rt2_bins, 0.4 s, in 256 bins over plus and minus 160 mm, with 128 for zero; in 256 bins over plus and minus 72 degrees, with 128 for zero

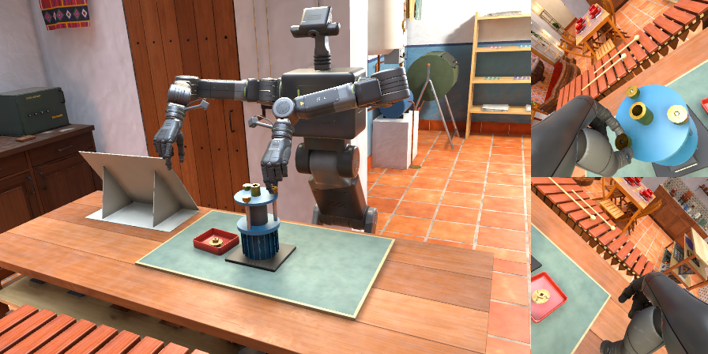R 533 -309 1115, 0 0 -100, 99 15 0, 40, tips 15 9 125, 15 84 126, 6 43 74, -10 40 66, -22 39 59. L 537 46 1071, 0 1 -100, -100 -9 0, 9, tips 16 -30 124, 15 -64 125, 7 -44 66, -10 -40 58, -21 -40 53. Base. Camera 1573 611 1519, -82 -47 -33, -47 88 -7

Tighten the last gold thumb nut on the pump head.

0 128 128 128 128 128 128 151 128 128 128 128 128 128 128 128 128 128 128 128 128 128 128 128 128 128 128 128 79 255 129 135 130 126 120 130 128 128 128 128 128 128 128 128 128 128 128 128
